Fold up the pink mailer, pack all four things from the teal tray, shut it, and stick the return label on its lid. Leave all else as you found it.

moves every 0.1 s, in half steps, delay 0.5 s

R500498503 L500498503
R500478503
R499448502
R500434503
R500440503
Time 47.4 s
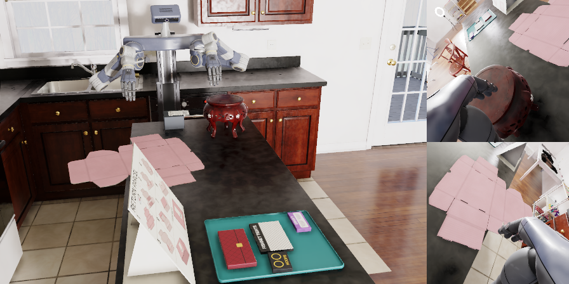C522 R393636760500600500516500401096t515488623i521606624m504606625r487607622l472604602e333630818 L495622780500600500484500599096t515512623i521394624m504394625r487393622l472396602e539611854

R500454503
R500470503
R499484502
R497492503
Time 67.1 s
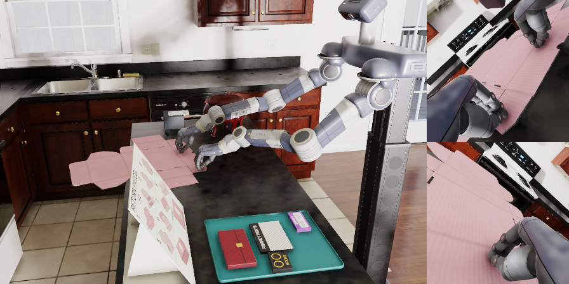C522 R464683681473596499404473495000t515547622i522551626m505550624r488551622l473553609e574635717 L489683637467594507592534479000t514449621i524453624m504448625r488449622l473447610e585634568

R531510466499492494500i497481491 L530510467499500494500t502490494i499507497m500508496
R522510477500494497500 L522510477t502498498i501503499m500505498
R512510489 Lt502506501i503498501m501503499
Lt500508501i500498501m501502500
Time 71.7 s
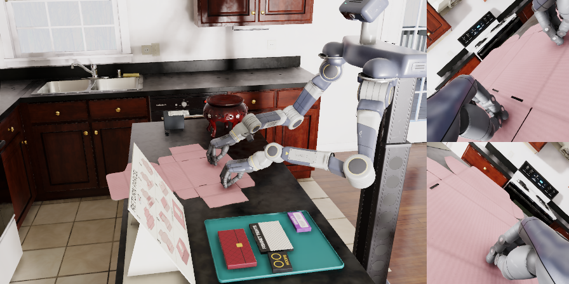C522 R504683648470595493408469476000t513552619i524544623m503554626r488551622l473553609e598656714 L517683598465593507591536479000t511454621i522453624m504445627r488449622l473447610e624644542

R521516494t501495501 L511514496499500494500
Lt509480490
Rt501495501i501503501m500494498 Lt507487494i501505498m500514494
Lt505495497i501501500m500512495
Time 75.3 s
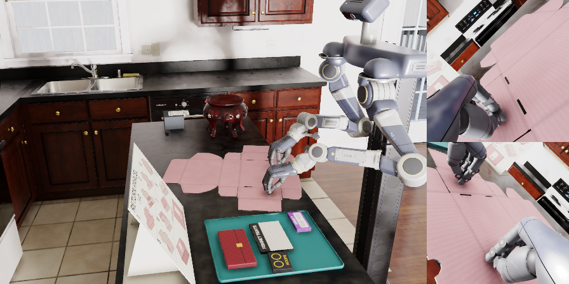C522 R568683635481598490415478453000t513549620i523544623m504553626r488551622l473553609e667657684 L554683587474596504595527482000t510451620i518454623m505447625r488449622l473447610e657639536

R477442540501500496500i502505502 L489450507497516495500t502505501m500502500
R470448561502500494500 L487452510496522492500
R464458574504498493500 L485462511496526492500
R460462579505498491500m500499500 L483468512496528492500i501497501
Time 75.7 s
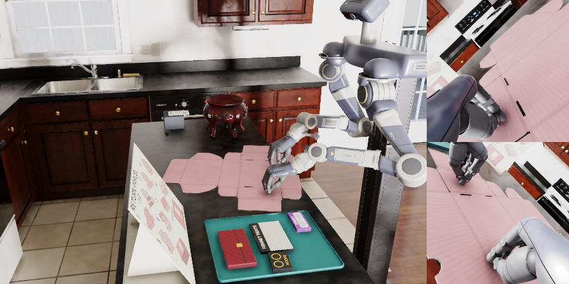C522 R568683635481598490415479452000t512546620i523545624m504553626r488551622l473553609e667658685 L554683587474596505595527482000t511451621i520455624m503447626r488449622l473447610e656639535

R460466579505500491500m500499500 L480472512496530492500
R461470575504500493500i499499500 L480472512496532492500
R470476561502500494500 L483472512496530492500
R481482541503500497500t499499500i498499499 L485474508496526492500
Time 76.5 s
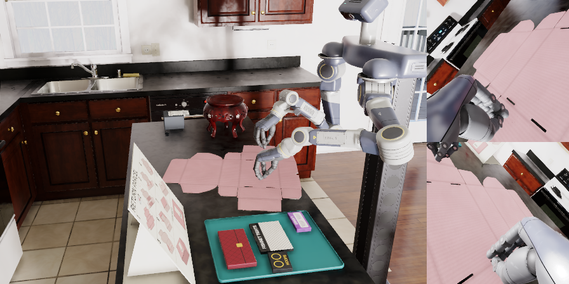C522 R553666662491599495413490451000t512543620i524550626m504551626r488551622l473553609e633667701 L547668590488599506584514447000t512455621i523451625m503448627r488449622l473447610e628602519

hold
Ri499498499m500498499 L502500504m500502499
hold
hold
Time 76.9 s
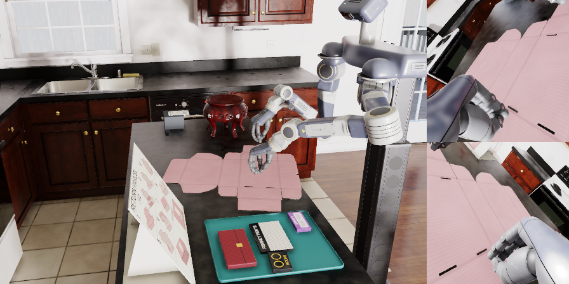C522 R551664667492600495413491451000t512543620i523550625m504551626r488551622l473553609e630666704 L544664591493600505576509436000t512455621i523451625m503448627r488449622l473447610e622595520

Rm501498499
hold
L503500503
hold
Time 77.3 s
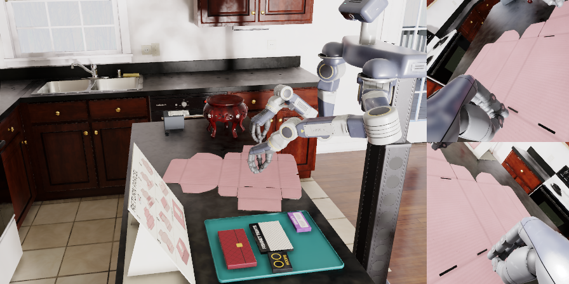C522 R551664666492600495413491451000t512543621i522549625m503551626r488551622l473553609e630666703 L544664592493600506576509435000t512455621i523451625m503448627r488449622l473447610e622596520

Li499500500
L502500501
Lm501502498
Li501499500m501502499
Lt501506502i502493502m501504497r500501499
Lt500520504i500473504m502512484r501509491l502504497
Lt500540504i498457503m502514464r503517472l508514485
Lt497545500i497455498m502505457r503512455l509517466
Rt499499500 Lt501535497i495471496m500496468r501502459l504509459
Lt502518497i496481495r499495478l499500471
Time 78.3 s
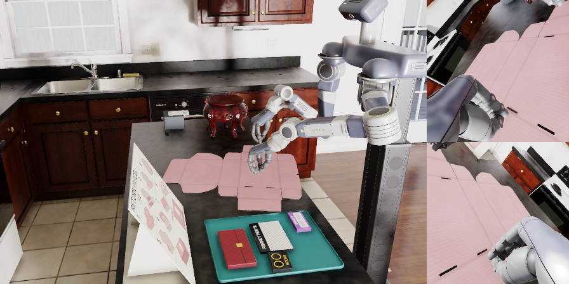C522 R551664666492600495413491451000t512543621i522549625m504551626r488551622l473553609e630666703 L544664592493600506576509435000t512456621i523451625m504449626r488449622l473447610e622596520

Rm500499500 Lt503509499i496491497r499497493l499497486
Lt501505499i497494498m500499498l500499496
Rm500499499
Lr500499499l500500498
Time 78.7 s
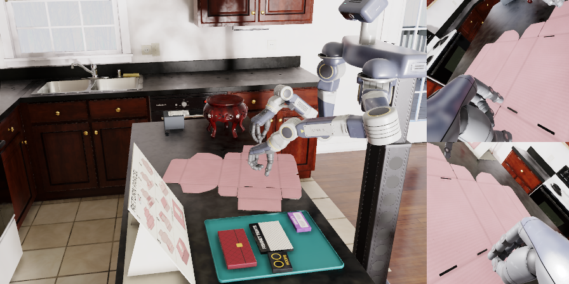C522 R551664666492600495413491451000t512543621i522549625m504551626r488551622l473553609e630666703 L544664592493600506576509435049t512498625i521407628m506461584r491466582l481464584e622596520

Rt500501500 Lt501500501i499500500
Rt500498500i501505502m500497497 Lr500499499
Rt497479504i501521504m501489486r501493493l501497498 Lr500499499l500499499
Rt496464504i497542502m502487467r503483474l507487487
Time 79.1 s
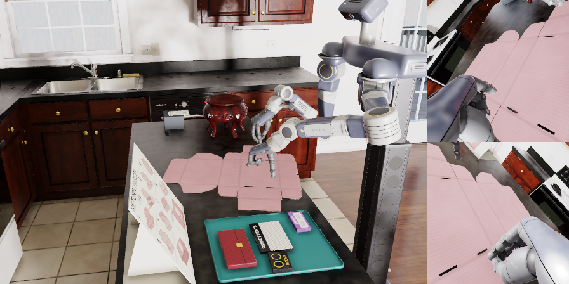C522 R551664666492600495413491451000t512543621i522549625m504551626r488551622l473553609e630666703 L544664592493600506576509435071t514512623i516395624m506457575r490462568l479462562e622596520

Rt499452500i495543499m502493459r503487455l509483468
Rt502463497i494532496m501502469r501499455l505491459
Rt504479497i496517496m500504485r499506474l500500468
Rr499504491l498504484
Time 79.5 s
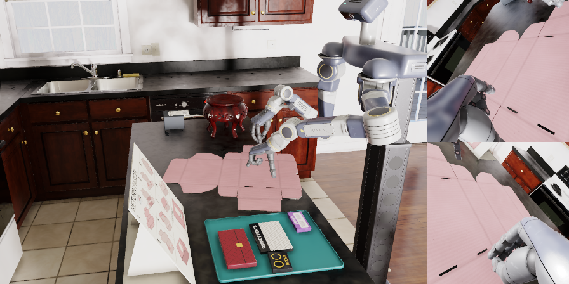C522 R551664666492600495413491451000t512538622i523556627m504548622r488549620l473552609e630666703 L544664592493600506576509435072t515513623i515395624m506457574r490461567l479462561e622596520

Rt502498500i499504499m500501496r499501498l499502495
Ri499502499m500501497l500501497
Rl500500498
Rt501499500m500501499
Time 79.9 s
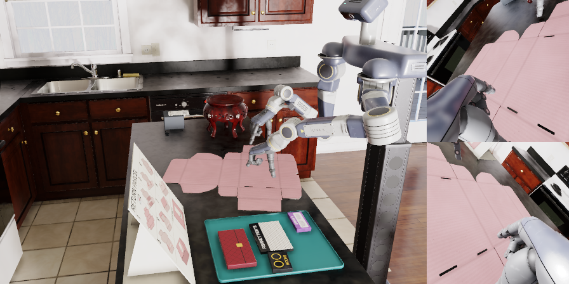C522 R551664666492600495413491451066t512490623i517601625m506542579r490539568l480537566e630666703 L544664592493600506576509435071t515512623i515395624m506457574r490460566l479461560e622596520

hold
hold
Rt501500501
R495502503500496500500t501513502i500493501 L494502501500504500500t500490502i500506502e489498504
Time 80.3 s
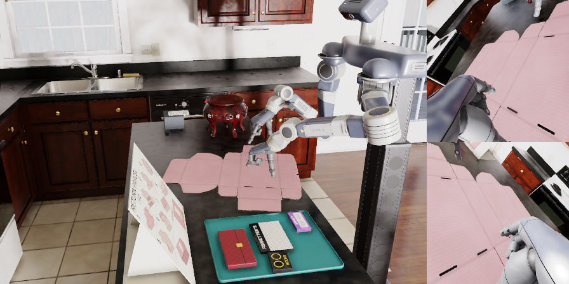C522 R551664666492600495413491451070t513488623i516603625m506543575r490540566l479539561e630666703 L544664592493600506576509435071t515512623i515395624m506457574r490460566l479461560e622596520

R477508509500486500500t501517501i500488501e467496533 L473508498500514500500t500485502i500512502
R460512514500478500500t501513501e454492545 L456512497497522500500i500512501
R455514517501476498500t500507500i499495498 L452512499498522499500i500510496
R456512515500476500500i499494490 L454512498500522500500i500509490
R459512515500478500500t500500497i500490484 L456512497499524502500t500500497i501512482
R460512514500478500500t500505494i501490484 L457512495499524502500t500496493i501510486
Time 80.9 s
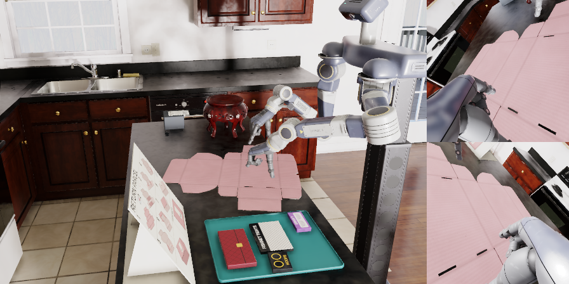C522 R549665667492600495416491447058t515496624i515595627m506544574r490540566l478539560e628666706 L542665591494600506573509432060t515504624i515401626m506457574r490460566l479461560e620597521

R459512512499476502500t501511486i501498493 L454512496500524500500t499491486i500503492e453526531
R457514514499476502500t501510484i501498497 L453514497500522500500t500489484i500501499e451520534
R456514515500476500500t500507492i500499499 L453514497499522502500t500492492i500502500e447518539
R459514515500476500500t499504503i501491496m500500498r500500498l501500498 L456514497499522502500t500495503i501508498m500500498r500499498l500500498e447516542
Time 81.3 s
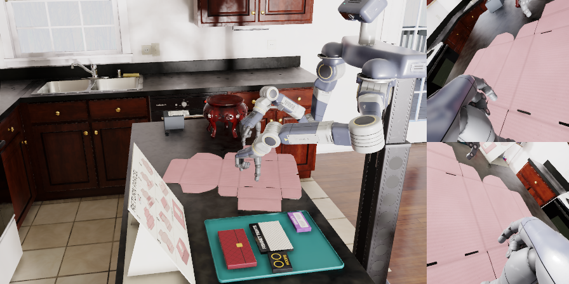C522 R538668670494600495427492432044t515504624i515582617m506544574r490540566l478539560e617663715 L530668590495600506560508420044t516496625i516418615m506457574r490460566l479461560e611606525

R460514514500478500500t500500499i500499499m500499500r501500500l501500500 L458512494500522500500t500501500i500501500m501500500r500500499l500500499e449514546
R464514515500482500500t500502496i500498499r501500500l500500499 L464514493500520500500t499499498i500501499e450510547
R473516514499484502500t500499495i499504501m500500501r500500501l500500501 L472518493499514502500t500501494i499496501m500500501r500500501l500500501e462506539
R481520513499488502500 L481522492499510502500t500499496
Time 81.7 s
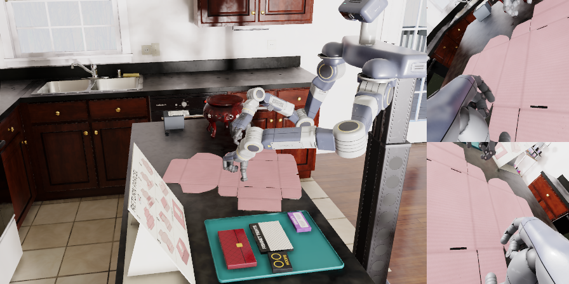C522 R529671673496600494441493420030t516516609i516577608m506544574r490540566l478539560e608658722 L520672589496600507544508411030t516485609i516423608m506457574r490460566l479461560e601611532

R491524514500492500500t500499499 L489524488
R496526515 L495524488500502500500t500500499
R500526516 L499526489
R503526513 L502524488
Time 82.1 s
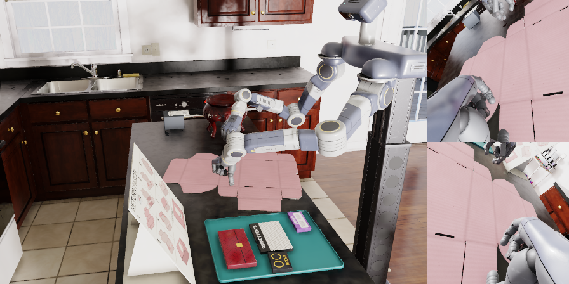C522 R521674676497600493452493412026t516518608i516574607m506543574r490540566l479539559e601654724 L512675588498600508532508406027t515483610i516426607m507457574r490460565l479461559e593613540

R504522511 L503520490
R504518508 L501516493
R503512505 L501510496
R502506504 L503504497
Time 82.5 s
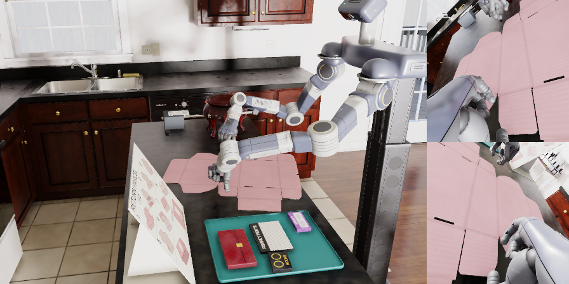C522 R518680679497600493457492410028t516517607i516577607m506544574r490540566l479539560e599653725 L509680586498600508528508404028t516483607i516423608m506457574r490460566l478461560e589615545

hold
hold
hold
hold
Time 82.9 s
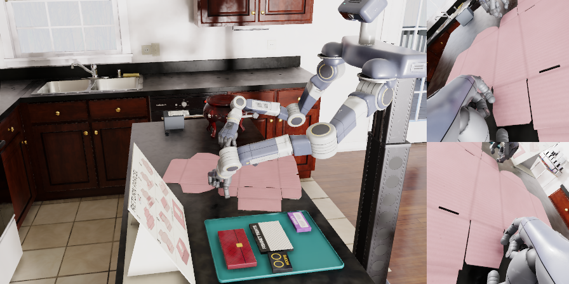C522 R519685681497600493457492410028t516517607i516577607m506544574r490540566l479539560e601654725 L509685584498600508528508404028t516483607i516423608m506457574r490460566l478461560e588617547

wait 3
R503502500 L503500500
R504508498 L504508501
R506514499 L504514501
R506518499 L504514501
R504516498 L504512501
hold
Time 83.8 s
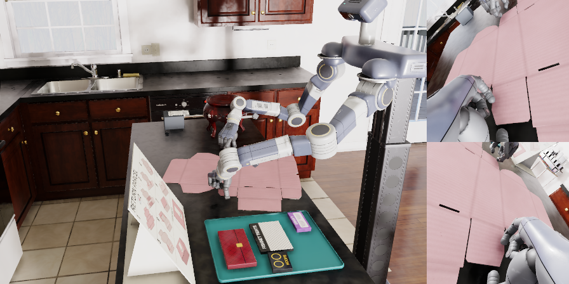C522 R519685681497600493457492410028t516517607i516577607m506544574r490540566l479539560e602654724 L509686583498600508528508404028t516483607i516423608m506457574r490460566l478461560e588618547

R501510496 L503508503
R501508496t502499500
R501506496 L502506504t502501501
L503506505
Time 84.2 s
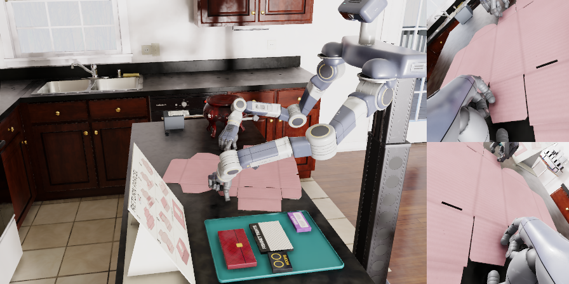C522 R519688681497600493457492410028t516517607i516577607m506544574r490540566l479539560e603655724 L509688583497600508529508404028t515483606i516423608m506457574r490460566l478461560e588619548

R502504494
Rt501499500
hold
hold
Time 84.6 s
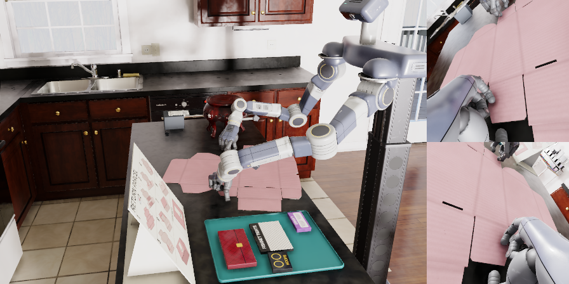C522 R519688681497600494457493410028t515517606i516577607m506544574r490540566l479539560e602655724 L509688583497600507529507404028t515483606i516423608m506457574r490460566l478461560e588619548

R502502494 L505504507
R502500491t502499500 L505500509t502501500
R502500486 L506502515
R503502481 L506504518t501500500
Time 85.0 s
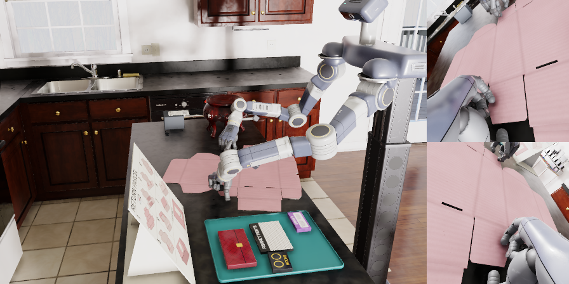C522 R519688680497600494457493410028t516517606i516577607m506544574r490540566l479539560e602655724 L509688583497600507529507404028t516483607i516423608m506457574r490460566l478461560e588619548

R501502480t500499500 L506504518
R501502480 L507502519
R501498483 L505498519t501499499
R502492486t501503499 L504492517t502497499
R503486487t501505498 L503486515t503496498
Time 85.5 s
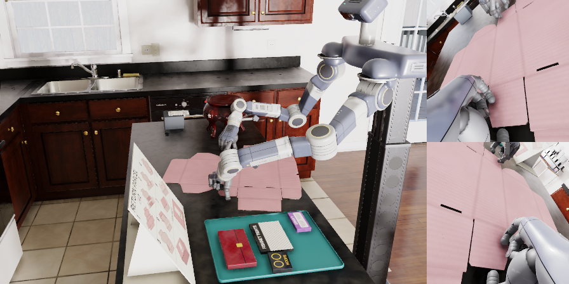C522 R519688678497600493457493410029t517517607i516577607m506544574r490540566l479539560e602655723 L509688586498600507528508404029t517484607i516423608m506457574r490460566l478461560e588619548

R503480487t502506498 L504480517
R504476485t502507497 L506476518t503495497
R504474483 L506472521t503494497
R504472480t503508496 L506470524t504494496
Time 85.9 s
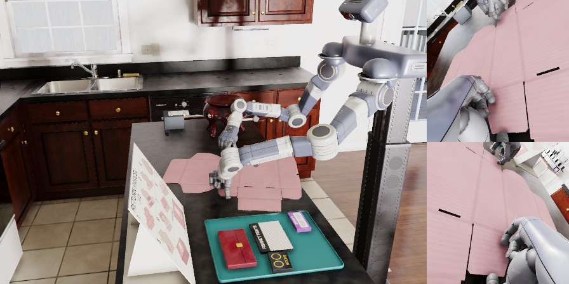C522 R519687677497600494457493410033t515513608i516577607m506544574r490540566l479539560e601655723 L510687587498600506529507404031t515486608i516423608m506457574r490460566l478461560e589619547

R502472473t504508496 L507472529t504493496
R501472467t504507495 L506472536503502500500t504494496e493484499
R501474462497496500500t504507496 L507474542503504500500t504494497
R503482456498488499500 L508482546501514498500
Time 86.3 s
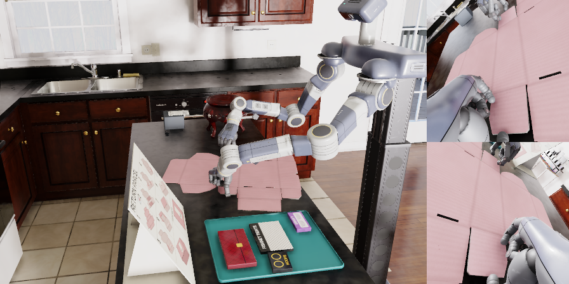C522 R519683676497600494457493410032t514513609i516577607m506544574r490540566l479539560e600654723 L510683587497600507528507404031t514486608i516423608m506457574r490460566l478461560e589617546

R503490453498478499500 L512490549501524498500
R506498453498474499500t503500499 L514498548503528500500t503500499
R507502454498472499500t502498500 L516502547503530500500t503502500
R509508455498472499500t502495501 L515508544501532498500t503505501
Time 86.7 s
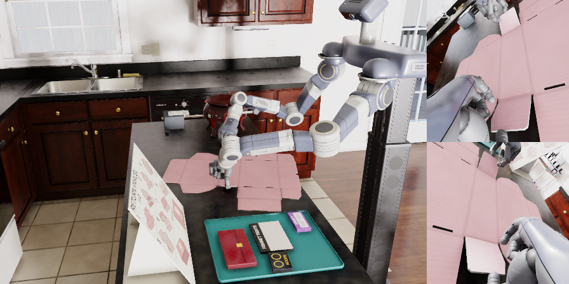C522 R518677674497600494457493410028t515517607i516577607m506544574r490540566l479539560e598652724 L510676589497600506528507404028t515483606i516423608m506457574r490460566l478461560e589614544

R505498460499474502500t499497501i500497500 L514502540501530498500t500504502i501503500
R506500461499480502500t498500501i500497499m500500499r500500499l500500499 L515500538500522500500t498500501i501503499r500500499l500500499
R505508463499488502500t498505500i501493498m500500497r500500497l500500497 L514508540500512503500t498495500i501507498m500500497r500500497l501500498
R503524466t500511498i502490496l501500497 L510526535500506500500t499488498i501511496l501500497e488508527
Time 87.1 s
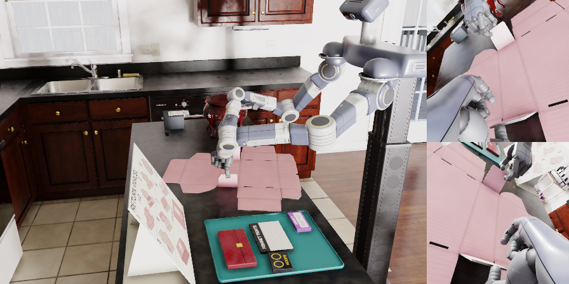C522 R519670666497600493469493405022t517524603i516577607m506544574r490540566l479539560e591648723 L512670597498600507514507401022t517477604i516423608m506457574r490460566l478461560e585611547

R499538470t501512498i502490497m500500497r500500497 L507538529t500487497i501510496m500500497r500500497e491512526
R499542476500500500500t501507499i501495499m500500497r500500497l501501498 L504542524t500492498i501506498m500500497r500500497l501500497e495518525
R500540484i500497501m500500497r500500497l500500498 L503538518t500497500i500503501m500500497r500500497e498516522
R501536490t500500501i499500502m500500497r500500497l500500498 L503536513i499500502m500500497r500500497l500500498
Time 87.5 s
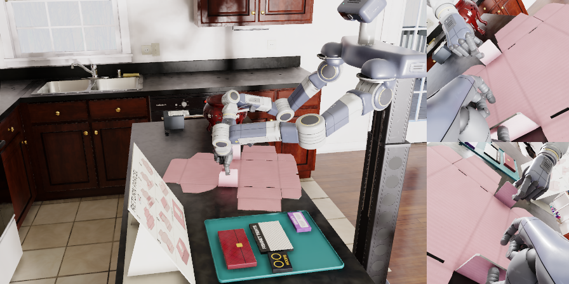C522 R519673656500600492489492401024t517520605i516574607m506544574r490540566l479539559e585645718 L514672607500600507492507401024t518480606i517426607m506457574r490460566l478461559e580613555

R502532494t500501501i500499501r500501498l500501498 L503534505t500501502i500501501r499499498l500499499
R501522498t500502501i500496500r500502499l500501499 L503522500t501499502i501504500r499499500
Rt501503500i501493498 Lt501498501i501507498l500499500
Rt501502501i501494499m500500501r500501501l500500501 Lt501497501i501508498
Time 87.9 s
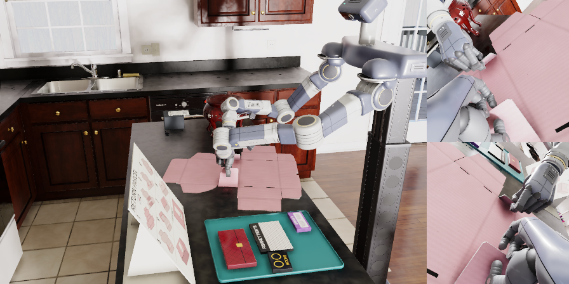C522 R519679650500600492490492401007t518532604i518564604m506544570r490540562l479540556e585646716 L515679613501600508490508401007t517468603i518436603m506457570r490460562l479461556e579615559

Rt500500501i500496499 Lt501496500i501509497
Rm500500502r500500502l501499501
Ri501497499l501499501 Lt500498500r500499499
R502500504 Lt500503502i501504499r500499500
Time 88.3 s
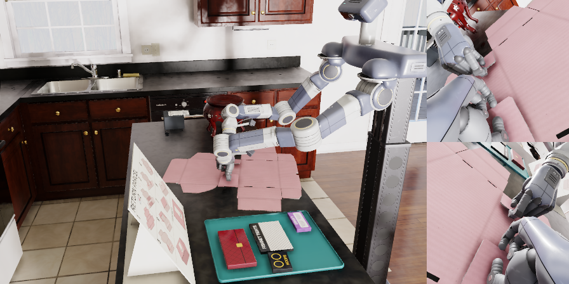C522 R519686649500600492490492401005t518534604i517565607m506544567r490541560l478541554e586648714 L516686615501600507490508401006t517466603i518434608m506457567r490459560l479460554e579618562

Lm500500501r500500501l500500501
R503496503 L502496491
R509472502t500495502i500500499m500500501r500500501l500500501e495492512 L508472494t499506502i500500499m500500502r500500502
R517444501t498488503i499507500m500500503r500500502l500500502 L515444494502498501500t498513504i499493500m500500504r500500502l501501503
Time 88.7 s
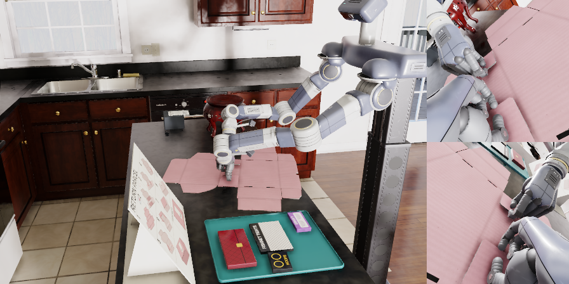C522 R519686648499600492490492401004t518535604i517565608m506544568r490541561l478540555e586648714 L516686616501600508490508401001t518463604i518436607m506457567r490459560l479460554e579618562

R529426503t498486501i498512500m500500505r500499503l500499504 L526426491t498515502i498488500m500500506r500499503l501502503
R539424509497500500500t498488501r500499503l500499502 L537424484t498512501i498489500r500500502l501501503e519470449
R546436526t499492500l500500502 L542434468t498508501r500500502l500500502e526472446
R554452542t500496500 L545450452t499504499e536480444
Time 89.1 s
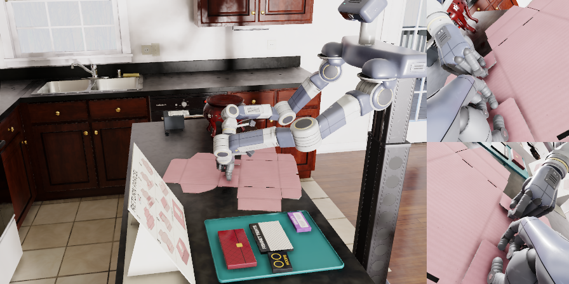C522 R519685648500600492490492401004t518535604i518565608m506544569r490541562l479540556e585647715 L516685615501600508490508401003t518464605i518436608m506457568r490459561l478460555e579617560

R557474560 L542472434r500501501e541492448
R556492573 L542492418t501501499r500501501e545500452
R557502581 L541502410e550506456
R557506584 L541506407e549504460
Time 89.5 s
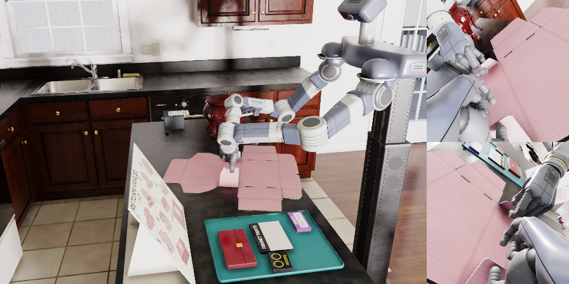C522 R525670650499600491490491401025t516520607i516576607m506544574r490540565l479539559e588648719 L522670612500600508490508401025t516480607i516424608m506457574r490459564l479461559e585611548

R556512586 L538508407e547504466
R552518585 L536514410e540506474
R543528583 L528528414e530508483
R534540581 L518540416e519512493
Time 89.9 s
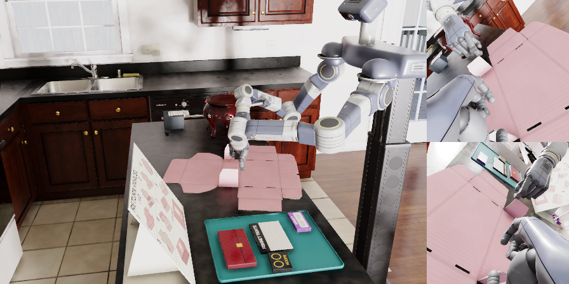C522 R537665664499600491490491401028t516517606i516576607m506544574r490540566l478539560e600653725 L531665596500600508491508401028t516483607i516423607m506457574r490460566l479461560e596611536

R525552576 L509548424e506516502
R519558568 L505554434e496516507
R513554550 L504552451
R508546530 L503546471
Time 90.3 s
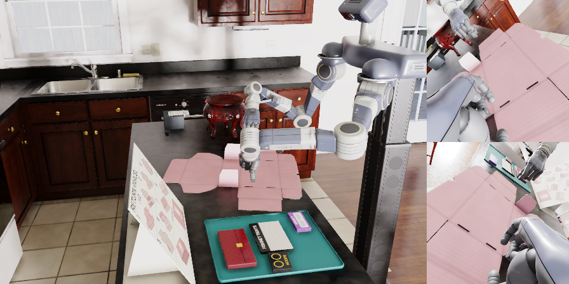C522 R548668680499600491490491401028t516517606i516577607m506544574r490540566l478539560e611658726 L538667578500600509491509401028t516483607i516423607m506457574r490460566l479461560e605611530

R505532512 L502532488
R503518503 L503518500
R503508500
L502500501
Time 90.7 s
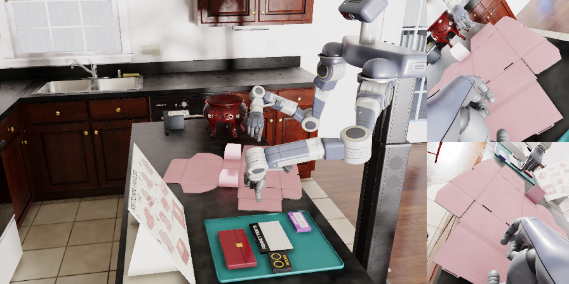C522 R554678697499600491490491401028t516517606i516577607m506544574r490540566l479539560e622661724 L540678561500600509491509401028t516483607i516423607m506457574r490460566l479461560e608615529

L502500501
hold
hold
hold
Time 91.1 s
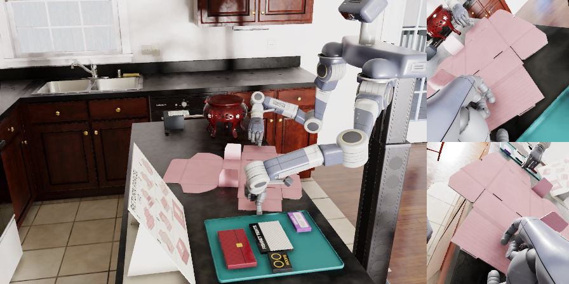C522 R555686700499600491490491401028t516517606i516577607m506544574r490540566l479539560e624662722 L541686557501600509490509401028t516483607i516423607m506457574r490460566l479461560e607618531

L502500501t500499500
hold
hold
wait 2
R502506494 L505508509503502500500
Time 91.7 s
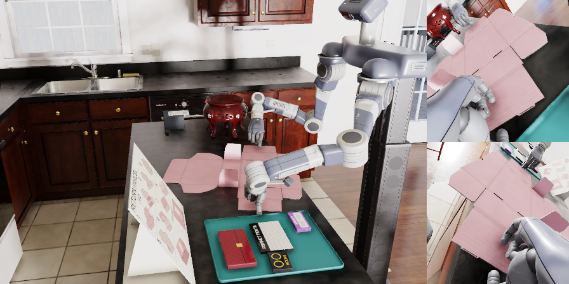C522 R555686700499600491490491401028t516517606i516577607m506544574r490540566l479539560e625662722 L540686557500600508490508401028t516483607i516423607m506457574r490460566l479461560e607618531

R502512488 L507514516t500501499
R500510484 L507516519501500498500
R500506482 L506514518t501500499
R500506482 L503510515
R500504484500500500500 L503504515t501501500
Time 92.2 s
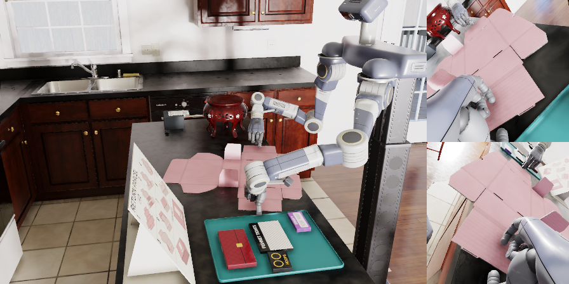C522 R555686700499600491490491401028t516517606i516577607m506544574r490540566l479539560e625662721 L540686557500600508490508401027t516483607i516423607m506457574r490460566l479461560e607618531

R502498486 L506498515
R502492486 L504492514
R502486488t500503499 L503486513
R503480490t500504498 L503480513t500496498
